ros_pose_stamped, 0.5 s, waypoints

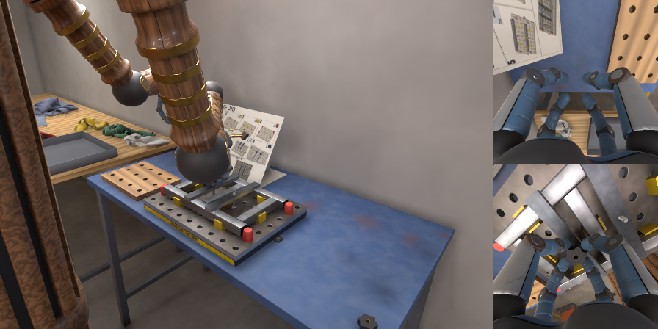R 520 100 968, 0 0 -100, -99 -13 0, 33, tips 0 -27 178, 27 0 179, 0 26 179, -26 0 179. L 680 512 1057, 0 0 -100, -71 -71 0, 42, tips 0 31 179, 31 0 179, 0 -30 179, -31 0 179. Base. Camera -163 -663 1454, 69 61 -39, 67 -74 1
right_pose: {position: {x: 0.5205, y: 0.1002, z: 0.9682}, orientation: {x: 0.753, y: -0.658, z: 0.000, w: 0.001}}
right_gripper: {position: 0.0334}
right_thumb: {thumb_x: 0.0000, thumb_y: -0.0265, thumb_z: 0.1781}
right_index: {index_x: 0.0271, index_y: -0.0001, index_z: 0.1786}
right_middle: {middle_x: -0.0001, middle_y: 0.0265, middle_z: 0.1789}
right_ring: {ring_x: -0.0260, ring_y: -0.0002, ring_z: 0.1785}
left_pose: {position: {x: 0.6803, y: 0.5125, z: 1.0568}, orientation: {x: 0.924, y: -0.382, z: 0.002, w: 0.002}}
left_gripper: {position: 0.0416}
left_thumb: {thumb_x: 0.0000, thumb_y: 0.0309, thumb_z: 0.1791}
left_index: {index_x: 0.0309, index_y: 0.0001, index_z: 0.1790}
left_middle: {middle_x: -0.0003, middle_y: -0.0303, middle_z: 0.1792}
left_ring: {ring_x: -0.0310, ring_y: -0.0002, ring_z: 0.1787}
base: {forward: 0.0000, left: 0.0000, turn_left: 0.000}

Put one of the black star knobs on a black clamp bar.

right_pose: {position: {x: 0.5209, y: 0.1005, z: 0.9609}, orientation: {x: 0.530, y: -0.848, z: 0.001, w: 0.000}}
right_gripper: {position: 0.0180}
right_thumb: {thumb_x: 0.0005, thumb_y: -0.0135, thumb_z: 0.1717}
right_index: {index_x: 0.0066, index_y: -0.0002, index_z: 0.1676}
right_middle: {middle_x: -0.0001, middle_y: 0.0059, middle_z: 0.1678}
right_ring: {ring_x: -0.0075, ring_y: -0.0012, ring_z: 0.1690}
left_pose: {position: {x: 0.6802, y: 0.5125, z: 1.0568}, orientation: {x: 0.924, y: -0.382, z: 0.002, w: 0.001}}
left_gripper: {position: 0.0421}
left_thumb: {thumb_x: 0.0000, thumb_y: 0.0310, thumb_z: 0.1791}
left_index: {index_x: 0.0310, index_y: 0.0001, index_z: 0.1790}
left_middle: {middle_x: -0.0003, middle_y: -0.0304, middle_z: 0.1792}
left_ring: {ring_x: -0.0311, ring_y: -0.0002, ring_z: 0.1787}
